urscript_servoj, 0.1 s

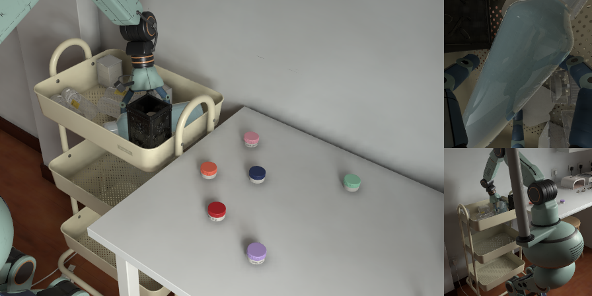R joints 4 43 89 -21 51 -43, 474 -112 -3, -21 -28 -94, 55 76 -35, 119, tips 0 -67 147, 59 33 147, -58 34 147. Torso joints 195. Base. Camera -433 -831 821, 69 37 -62, 52 -85 6
servoj([0.0759, 0.7488, 1.5467, -0.3657, 0.8944, -0.7524])
rq_move(41)
set_thumb([0.000, -0.067, 0.147])
set_index([0.059, 0.033, 0.147])
set_middle([-0.058, 0.034, 0.147])
set_torso([0.195])
set_base([0.000, 0.000, 0.0000])

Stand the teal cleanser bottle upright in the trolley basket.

servoj([0.0803, 0.7595, 1.5509, -0.3713, 0.8780, -0.7495])
set_index([0.059, 0.034, 0.147])
set_middle([-0.059, 0.034, 0.147])
